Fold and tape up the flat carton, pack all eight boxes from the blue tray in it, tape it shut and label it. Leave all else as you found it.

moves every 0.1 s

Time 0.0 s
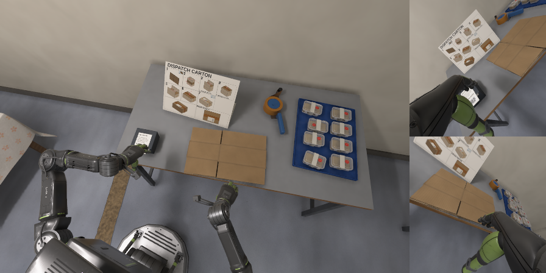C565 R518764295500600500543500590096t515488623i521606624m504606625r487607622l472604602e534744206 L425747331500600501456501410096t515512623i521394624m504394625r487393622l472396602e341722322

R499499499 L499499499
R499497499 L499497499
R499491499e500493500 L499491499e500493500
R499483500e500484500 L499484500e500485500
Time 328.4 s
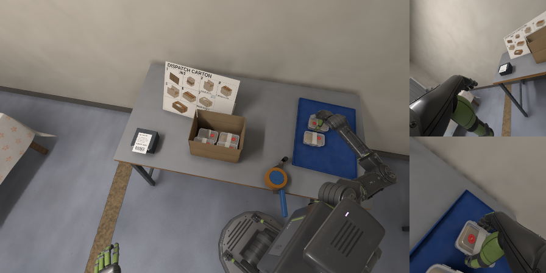C565 R660786404500600500529500596071t515503624i521589626m504589625r488589622l473584609e686736310 L428715230483591539536542417096t515513623i521395624m504394625r487393622l472396602e486729152

Rt500515500i500496500m500498500r500499500l500503500
Rt500524499i500492500m500496499r500498500
Ri500491500
Rt500523499i500488500m500492500r500497500l500498500
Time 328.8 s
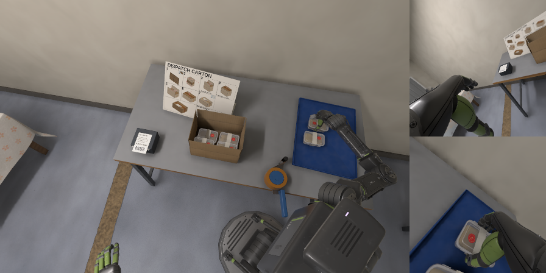C565 R660786404500600500529500596069t516505625i521589626m504589625r488590621l472585609e686736310 L428715230483591539536542417096t515513623i521395624m504394625r487393622l472396602e486729152

Rm501492500
hold
Rt499522498
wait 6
R500480500
R499461500e502493503
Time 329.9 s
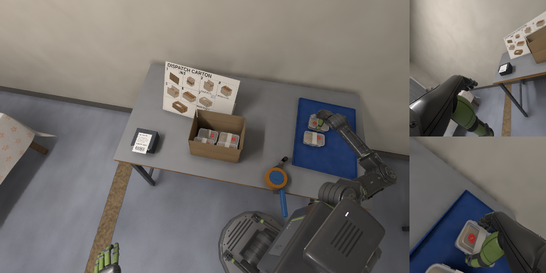C565 R660783404500600500529500596069t515505624i521589626m504589625r488590621l472585609e686735310 L428715230483591539536542417096t515513623i521395624m504394625r487393622l472396602e486729152

R491455498e500493506
R481459496e499493510
R466465494e497491515
R453472491500500500500e494489521
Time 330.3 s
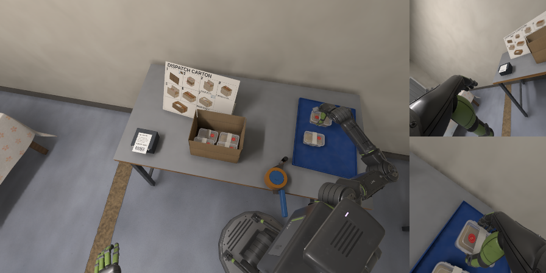C565 R652765402500600500529500596069t515505624i521589626m504589625r488590621l472585609e686732314 L428716230483591539536542417096t515513623i521395624m504394625r487393622l472396602e486729152

R446474489501499500500e491486525
R443475488e488483530
R442474488501500500500e484478535
R442475488e480473538
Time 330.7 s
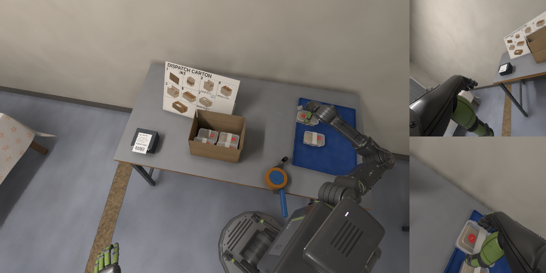C565 R628754397500600502528498596069t515505624i521589626m504589625r488590621l472585609e681725327 L428716230483591539536542417096t515513623i521395624m504394625r487393622l472396602e486729152

R442475488501499500500e476468539
R442475488e470462539
R442475487500499500500e464459537
R442474488501499500500t498522499m500492499r501496500e459455533
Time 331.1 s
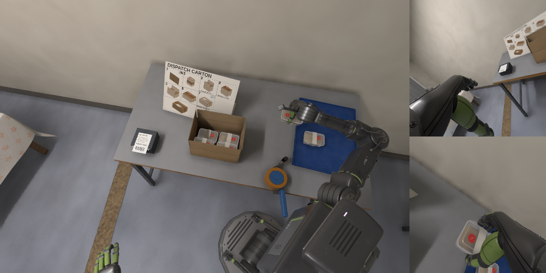C565 R603743392501600504527496596069t515505624i521589626m504589625r488590621l472585609e668709344 L428715230483591539536542417096t515513623i521395624m504394625r487393622l472396602e485729152

R442476488e454456529
R442478488e450457524
R442481487501499500500e446460518
R441484487t500523498
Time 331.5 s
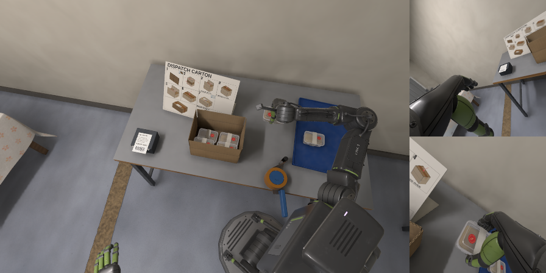C565 R577734387502600505527495596069t514504624i521588626m504589625r488590621l472585609e647690355 L427716230483591539536542417096t515513623i521395624m504394625r487393622l472396602e485729152

R441488487501499500500
R440491487
R439494487501499500500
R439496486e437485496
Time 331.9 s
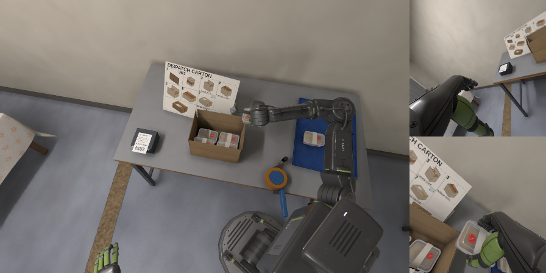C565 R550731382503600506526493596069t514505624i521588626m504589625r488590621l472585609e620680357 L427716230483591539536542417096t515513623i521395624m504394625r487393622l472396602e485729152

R440497486502499500500t501523499e437488491
R444497487e442494488
R466498492
R490499497
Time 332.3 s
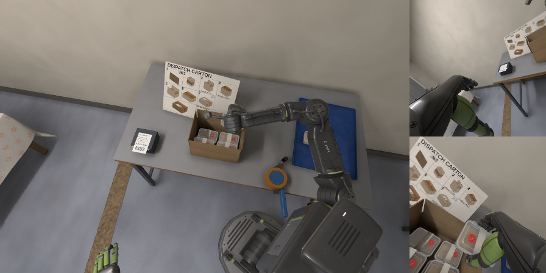C565 R527730376503600508525492596069t515505624i521588626m504589625r488590621l472585609e597677353 L427716230484591539536542417096t515513623i521395624m504394625r487393622l472396602e486729152

hold
hold
hold
hold
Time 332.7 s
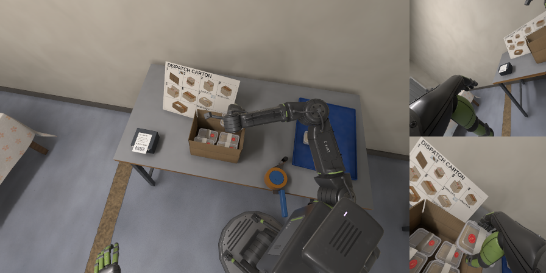C565 R528730377502600508525492596069t515505624i521588626m504589625r488590621l472585609e597677354 L428716230483591539536542417096t515513623i521395624m504394625r487393622l472396602e486729152

R501498500
R503498501
Rt502523499
hold
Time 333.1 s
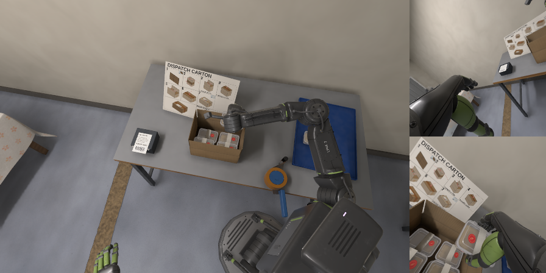C565 R528730377503600508525492596069t515505624i521588626m504589625r488590621l472585609e598677354 L427716230484591539536542417096t515513623i521395624m504394625r487393622l472396602e486729152

hold
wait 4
Rt499523498r500497500
hold
R501503500
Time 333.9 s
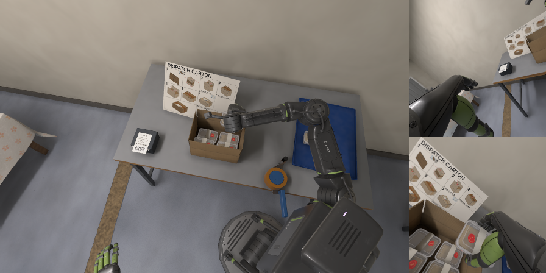C565 R528730377503600508525492596069t516505624i521588626m504589625r488589621l472585609e598677354 L427716230484591539536542417096t515513623i521395624m504394625r487393622l472396602e486729152

R502521500
R502541501
R502550501e494521506
R502549502e493519504
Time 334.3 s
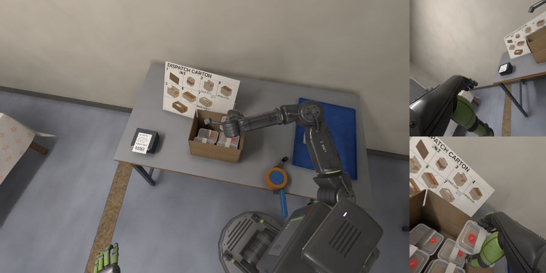C565 R528745377503600508525492596069t516505624i521588626m504589625r488589621l472585609e596684356 L427716230484591539536542417096t515513623i521395624m504394625r487393622l472396602e486729152

R503543503
R504537505
R504529505
R503524504
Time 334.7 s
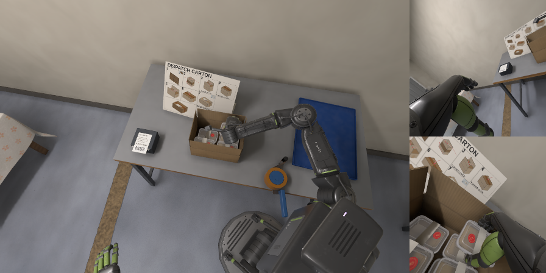C565 R529762379503600508525491596069t516505624i521588626m504589625r488589621l472585609e594691357 L427716230484591539536542417096t515513623i521395624m504394625r487393622l472396602e486729152

R502520502
R501517501t499518499i500492500m500494499r500498500
R501511500t500506500i500497500m500498500r500499500
R501506499t500499500i500501500m500501500r500501500l500501500
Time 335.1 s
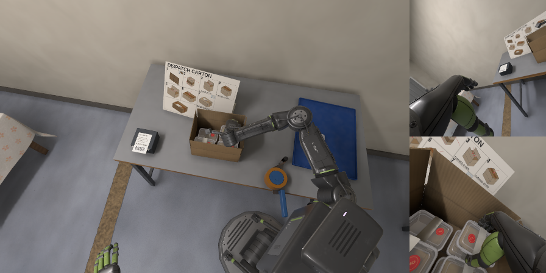C565 R529769379503600508525491596070t515504624i521589626m504589625r488590621l472585609e593696358 L427716230484591539536542417096t515513623i521395624m504394625r487393622l472396602e486729152

R501502499t500497500i500503500m500503500r500503500l500503500
R501500499t500496500i500505500m500505500r500506500l500505499
R501499499t500493500i500509500m500509500r500507500l500511496
R501498498t500493500i500506500m500509500
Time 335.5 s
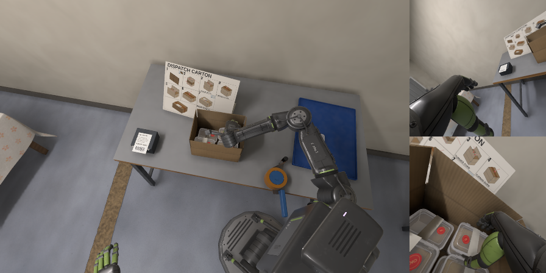C565 R529770379502600508525491596081t515499624i521595626m504594626r488595622l472592608e593696358 L427716230484591539536542417096t515513623i521395624m504394625r487393622l472396602e486729152

Rt500497500m500507499
Rm500504499l500502500
hold
Rm500501500
